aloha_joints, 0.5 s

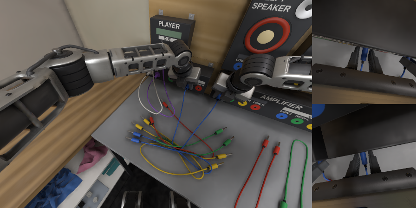R joints 98 61 -110 119 60 -68 98, 468 -262 885, 44 -7 -89, -48 -86 -17, 23. L joints 82 -2 -90 66 71 -61 44, 535 -142 884, 32 -35 -88, -49 -86 17, 23. Torso joints 372. Base. Head 0 49. Camera 119 -1 1242, 66 0 -76, 0 -100 0
[1.433, -0.034, -1.570, 1.158, 1.246, -1.056, 0.776, 0.21, 1.705, 1.063, -1.921, 2.082, 1.050, -1.186, 1.703, 0.21, 0.372, 0.000, 0.000, 0.000, -0.001, 0.855]

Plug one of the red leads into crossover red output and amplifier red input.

[1.470, 0.013, -1.545, 1.255, 1.254, -1.111, 0.820, 0.21, 1.737, 1.087, -1.897, 2.131, 1.080, -1.233, 1.701, 0.21, 0.372, 0.000, 0.000, 0.000, -0.001, 0.854]
